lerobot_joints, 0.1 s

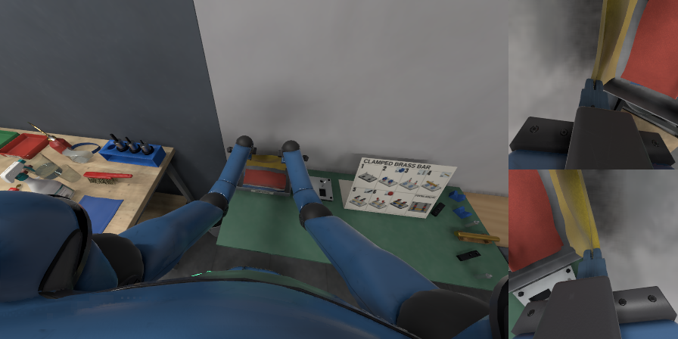R joints -15 36 56 -8 -63 -73, 734 -70 989, 50 0 -87, 87 0 50, 2. L joints -9 33 61 -5 -65 -80, 734 134 988, 50 0 -87, -87 0 -50, 2. Torso joints 815. Base. Head 9 54. Camera 102 11 1731, 57 9 -81, 15 -99 0
{"right_j1.pos": -14.9, "right_j2.pos": 35.9, "right_j3.pos": 56.4, "right_j4.pos": -8.0, "right_j5.pos": -63.4, "right_j6.pos": -73.2, "right_grip.pos": 3, "left_j1.pos": -8.7, "left_j2.pos": 33.3, "left_j3.pos": 60.9, "left_j4.pos": -5.0, "left_j5.pos": -64.8, "left_j6.pos": -80.4, "left_grip.pos": 2, "t1.pos": 815.2, "forward.pos": 0.0, "left.pos": 0.0, "turn_left.pos": 0.0, "pan.pos": 8.6, "tilt.pos": 54.4}

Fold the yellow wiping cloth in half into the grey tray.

{"right_j1.pos": -14.9, "right_j2.pos": 36.2, "right_j3.pos": 54.6, "right_j4.pos": -8.2, "right_j5.pos": -61.8, "right_j6.pos": -72.9, "right_grip.pos": 0, "left_j1.pos": -8.6, "left_j2.pos": 33.4, "left_j3.pos": 59.5, "left_j4.pos": -5.1, "left_j5.pos": -63.4, "left_j6.pos": -80.3, "left_grip.pos": 0, "t1.pos": 815.2, "forward.pos": 0.0, "left.pos": 0.1, "turn_left.pos": 0.0, "pan.pos": 8.6, "tilt.pos": 54.4}
